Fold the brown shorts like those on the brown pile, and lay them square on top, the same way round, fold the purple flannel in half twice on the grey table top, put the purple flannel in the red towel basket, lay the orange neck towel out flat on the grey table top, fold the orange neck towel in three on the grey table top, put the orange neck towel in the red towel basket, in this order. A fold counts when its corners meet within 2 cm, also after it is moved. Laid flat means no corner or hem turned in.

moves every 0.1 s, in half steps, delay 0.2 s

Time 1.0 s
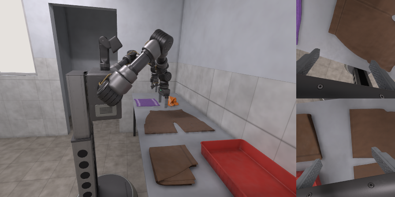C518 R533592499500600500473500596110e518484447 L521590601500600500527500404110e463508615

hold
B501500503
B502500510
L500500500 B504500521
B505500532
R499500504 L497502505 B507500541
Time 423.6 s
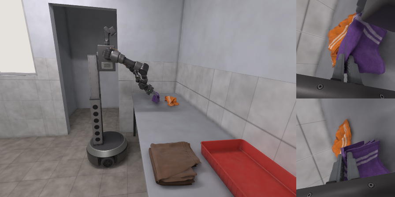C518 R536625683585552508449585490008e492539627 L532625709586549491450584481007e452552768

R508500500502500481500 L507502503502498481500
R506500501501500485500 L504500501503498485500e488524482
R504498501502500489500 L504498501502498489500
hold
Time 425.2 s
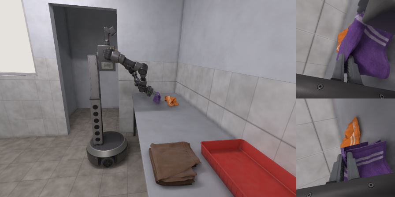C518 R538626683592537510463593492008e490541636 L534626709594535494465592481007e450558761

R489518498 L492518500e484522493
R485520497 L485520499500500500500
R481518496500500500500 L479516498
R477512497498500502500 L475510499500500502500
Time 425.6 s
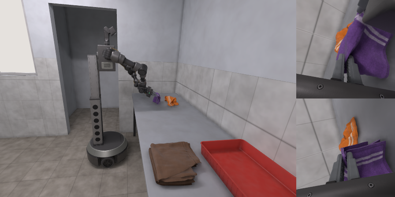C518 R537629683592537510463593492008e489542637 L533629709594535494465592481007e448561760

R473508495499500504500 L473510497
R470504494 L471506496498500502500
R470504494500500502500 L471506496498500502500e490510510
R479502496 L479502498e488510511
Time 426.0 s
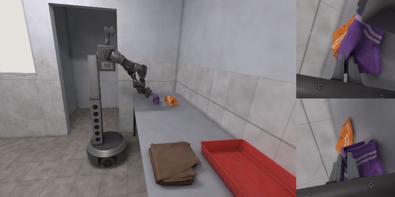C518 R533631682591539510461592491008e488544637 L528631709593536493463591481007e446563761

R485502497 L485502499500500502500e487512509
hold
hold
hold
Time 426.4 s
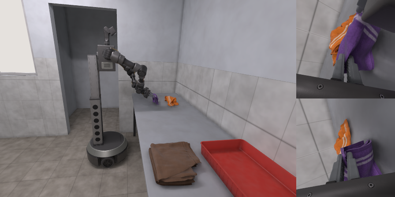C518 R529632682591540510461592492008e488545635 L524632708592538493462590481007e444565763

hold
hold
B495500500
B482500500
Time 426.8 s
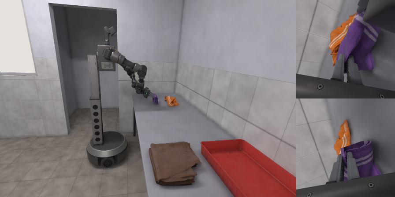C518 R529632682591540510461592492008e488545635 L524632708592538493461590481007e444565763

R496496499500500500500 B465500500
B454500500
B451500500
B458500500
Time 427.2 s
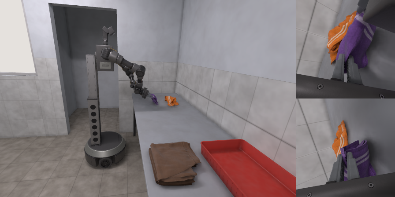C518 R521633680591541510460591491008e481545634 L517633706592539493461590481007e437565762

R502500500 B471500501
hold
hold
hold
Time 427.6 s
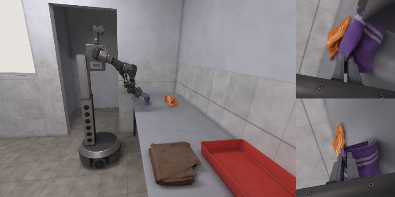C518 R502630675591540510461592492008e464545629 L498630702593537493462591481007e420565757

hold
hold
hold
hold
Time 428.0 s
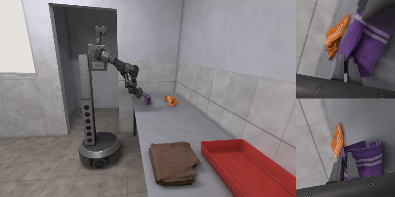C518 R505632676591541510460591491008e465545630 L501632702592538493461590481007e420565758

L505504503
hold
hold
hold
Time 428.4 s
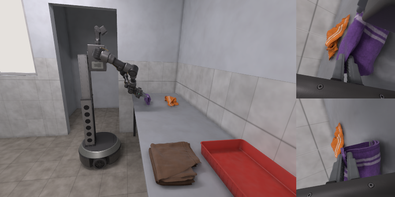C518 R505632676591541510460591491008e464545629 L501632702592538493461590481007e420565757

hold
R500500500 L500500500
hold
hold
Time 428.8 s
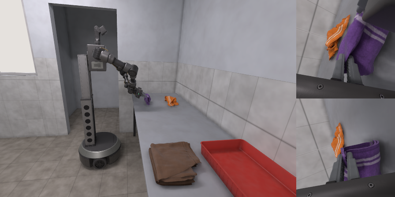C518 R504631676591540510460591492008e464545629 L500631702592538493462590481007e420565758

hold
hold
R496500499500500500500 L496500499500500500500
R491504498500500502500 L492504500500500502500
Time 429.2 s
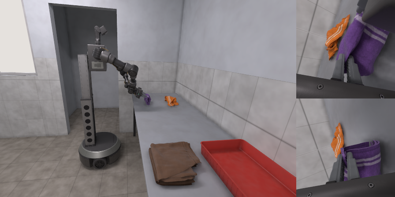C518 R505632676591540510460591491008e464545630 L500632702592538493462590481007e420565757

R483510497499500504500 L484510499499500504500
R476514495499500506500 L475516497499500506500
R468520492499502506500 L469520496499500506500
R466522493499502506500 L464522495500502508500
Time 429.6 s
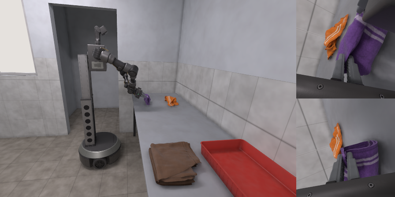C518 R502633676590542510458590491008e464545629 L498633702592540493460589481007e420565758

R462524493498500509500 L464524495500502508500
R464524493498500511500 L465524497500500510500
R464524493498500511500 L465526497500500510500
R464526493498502509500 L462526495498500511500
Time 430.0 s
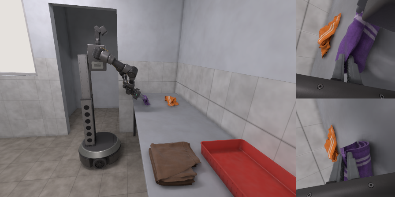C518 R496637675588547509454588491008e463548627 L492637701589544491455587481007e418567759

R462526491498502509500 L462528495498500509500
R464526493498500509500 L464526495500500508500e493506504
R464528493498500511500 L465526497500502510500
R466528493498500511500 L465526497500502510500
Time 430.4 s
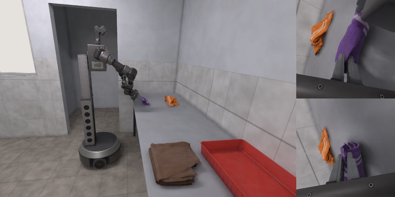C518 R489642673585552508448585490008e461552625 L485642700586550491450584480007e415569760

R464528493498500511500 L465528497498500511500
R464528493500500508500 L465528497500500508500
R464528495500502508500 L465528497500500508500
R464528495498502511500 L465528497500500510500
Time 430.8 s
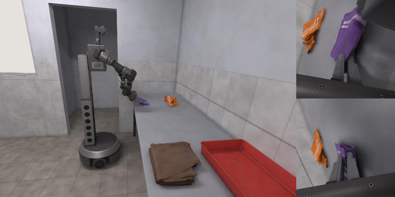C518 R482647672581558508443582489008e459556624 L478647699583555490444580480007e413571761

R468526494498500511500 L467528497500500510500
R474522495500500508500 L473522497500500508500
R481518496 L479518498
R487512496499500504500 L488512500499500504500
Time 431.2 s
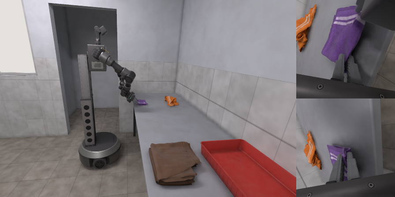C518 R475653671578562507439578489008e457560623 L471653698580559489440577480007e410574761

L494506501
R498502498
hold
hold
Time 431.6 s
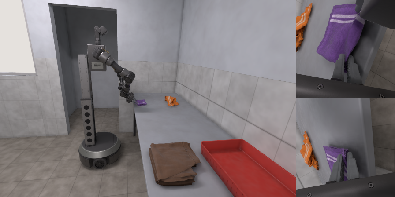C518 R473655671577564507437577488008e456561623 L469655697578561489438576480007e409575761

R504494501500500500510 L505494503500500500511
R511488502500500500528 L509488504500500500529
R515484501 L513484505
R515484501 L513484505
L509488502
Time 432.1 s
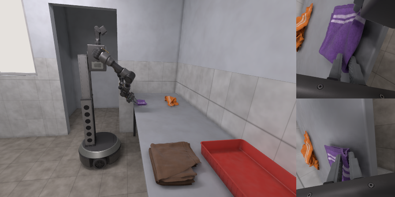C518 R474653671577564507437577488021e456561622 L470653698578561488438576480023e409574762

L504494501
hold
hold
hold
hold
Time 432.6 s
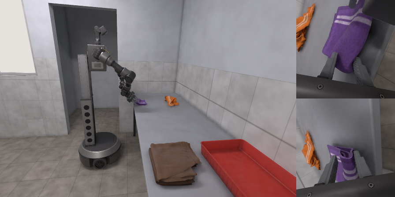C518 R476652671577564507437577488036e457560621 L471652699578561489438576480036e410573763

R500500502
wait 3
R494500499 L496500499
R487500498 L489500498e504496497
R475498497 L477498497
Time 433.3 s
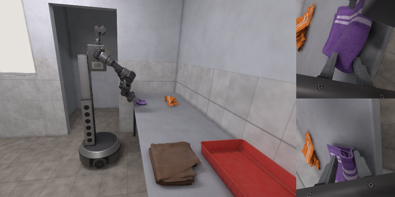C518 R476652672577564507437577488036e457560621 L472652698578561489438576480036e410573763

R468494494 L469494496
R468490494 L466492495
R476484493 L471486498
R488472482505498505500 L482468504502498502500
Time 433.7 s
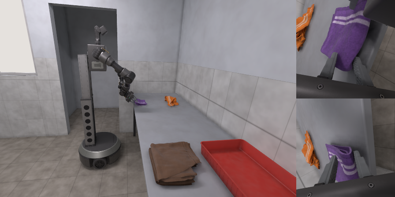C518 R471651671576564507437577488036e456561621 L467651698578561488438576480036e410573763

R504460469512494510504 L488454513505498505504
R516454456517492513500 L494446520507498507500
R520460455515490515514 L495452526507498507500
R512482469509490514500e531440463 L500468522503498505500
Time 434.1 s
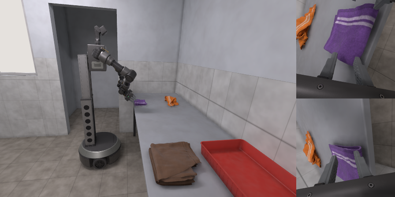C518 R469645667574566512434575491036e459556616 L463644699577563490436575481038e411571766

R515492485502488510500e500492420 L504486518499500506500
R520496490501486506500e488516409 L507496513497502507500
R525494491501484504520e493500436 L506498509498502509500
R534500497501478506500e498488447 L517500515496502509500
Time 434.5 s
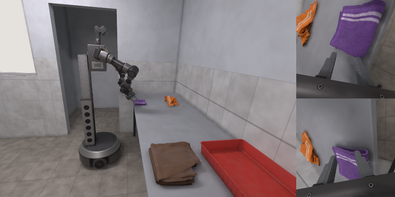C518 R472641662567572520429569489047e466545609 L463639703574566492433572482040e412567773

R552502504498472511510e496482438 L533500524495502513500
R575504507498468513500e492482430 L552500536495502515500
R589504506499466515500e492486440 L567500538495504515500
R597504507499468515500e492494461 L573500536495504515500
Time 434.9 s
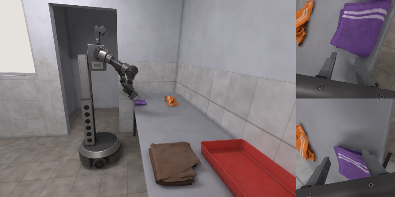C518 R480641661559575530428566478070e465544596 L468639706569571489428567481040e408568779

R595504507499470515510e497498484 L572500532495504515500
R577504509498478511500e504494507 L560500527496502511500
R553502510500484508500 L543502520497500507500
R528498509 L523500512499500504500
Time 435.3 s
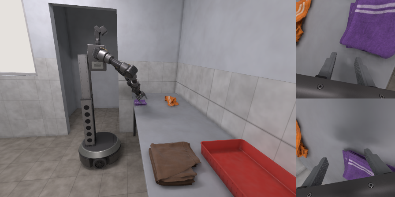C518 R499642663544580540428559462080e463542588 L482639713562577485422559480040e408566781

R511498502500496502500
hold
hold
hold
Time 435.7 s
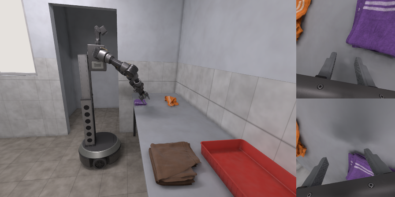C518 R504642664540581543429557458080e464541590 L486639716560579484420557480040e411564780

R498500502498498498500 L498500500500502498500
R495500505496494499500 L494500499
R490498510492486500500 L484500501501504496500
R487498515488480500500 L478500500503506495500
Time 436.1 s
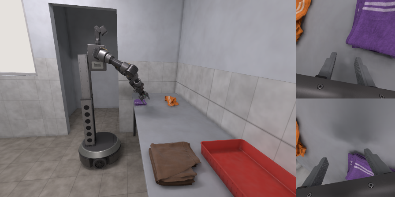C518 R504642664540581542430557457080e465541590 L486639715560578484420557481040e411564780

R486496519484474499500 L471500500503510493500
R482496522481472498504 L469498500503510493500
R482498522481470498500 L467500500502510491500e488496523
R480498520482468500500e510490531 L469500498502510491500
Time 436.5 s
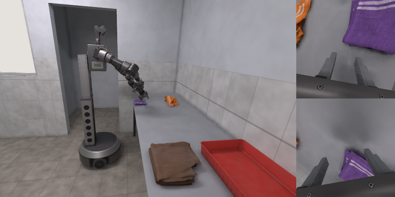C518 R501642667534585540437553443080e466538594 L482639715562577482421560485040e409564783

R481498518482468500500e508492531 L469500498502510491500
R483498518480468500500 L469498496502510491500
R483500518479468498500 L468500494504510491500
R483500518479470498500 L469502498505510493500
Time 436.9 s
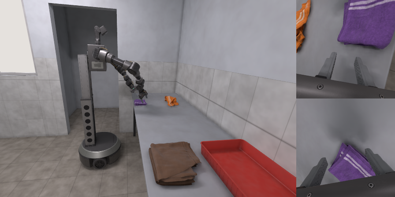C518 R498641671527589536451545425084e469536600 L476639715565573480424565491040e406564787

R484500520481470498500e506492540 L469502496503512493500
R483500518482470500500e503498536 L471500496502512491500
R485500515482468500500e502500538 L471500496502510491500
R485500515482468500500e503490546 L471500496502510491500
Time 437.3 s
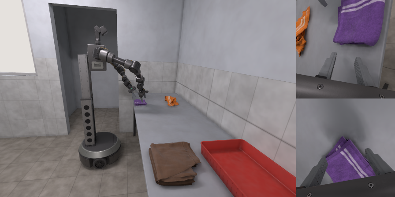C518 R495641674522593529469535411084e470533609 L469639714567571476427568499040e403564789

R487500515479468498500e502488553 L470500494502510491500
R486500513479470498506e499496547 L471502496502510491500
R485500515484468499500e497502535 L471500496503510493500
R484502513488466500500e497504527 L471500496503510493500
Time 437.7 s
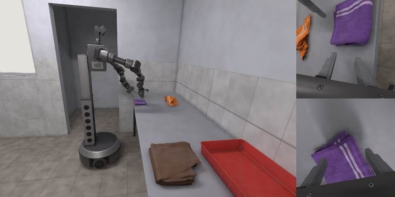C518 R492642677517596520490522403084e471532617 L464639713569567473431573505040e401565791

R485502515490466502500e497504525 L470502492503512493500
R487500515492466502500e498500529 L467504488503512493500
R485502517492464502500 L467504488503512493500
R485502517492464502500e496500529 L465506489503512495500
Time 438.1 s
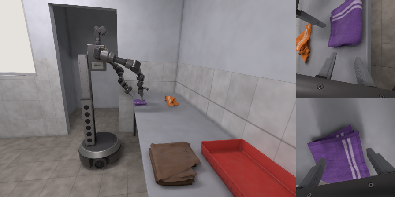C518 R489642680512598516511514402090e470532623 L458639712570565469435575511040e398566792

R485504517492464502500e495508526 L465506489503512495500
R483504516492464502500e495506526 L465506487503512495500
R485506515492464502500e494502532 L467506486501512494500
R487504515492464502500e492504530 L467506488501512494500
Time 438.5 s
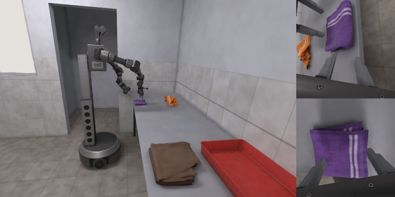C518 R486643683508599513535509407090e469533629 L451641710569563465439577518040e396568793

R486506513492466502500e491510526 L467506488503512493500
R486508513492466502500e489510529 L469506488503512495500
R488510513492464502500e488510529 L473506487503512495500
R490510510492464502500e488512529 L475504489503512493500
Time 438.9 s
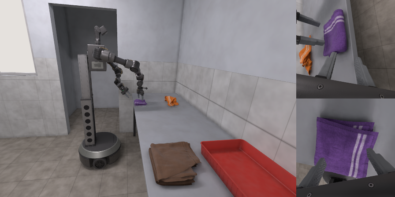C518 R483644686504600509556505417090e468534634 L445642707569561460444579524040e393570793

R491510508492464502500e489510527 L478506490503512493500
R491510508492464502500e488506531 L480504492501512496500
R495512505492464502500e486502533 L487502495501512496500
R496514503492466502500 L491500496503512495500
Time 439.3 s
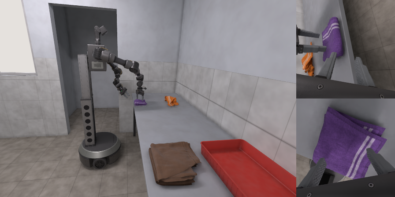C518 R481646688501600505574502433090e466536640 L440643705568559456449581530040e391571792

R498524500494476501500 L495502497503510495500
R500534500498486498500e481534516
R500538498500494500500e481540508
R500534498500498500500 L500500498
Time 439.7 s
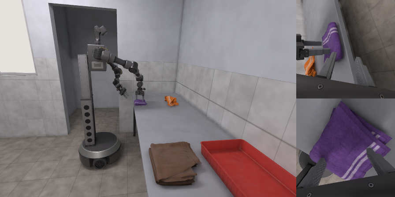C518 R481649689500600500586500449090e463537646 L439643705566557452454582534040e391571793

R500524500
R500514500
R498508500
hold
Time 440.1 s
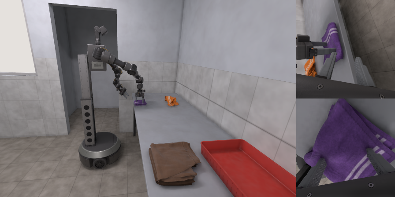C518 R481655688500600500587500451090e459543648 L439643704566557452454582534040e391571793

L500500500
hold
hold
R502502500500504500500
R504502501500508500500
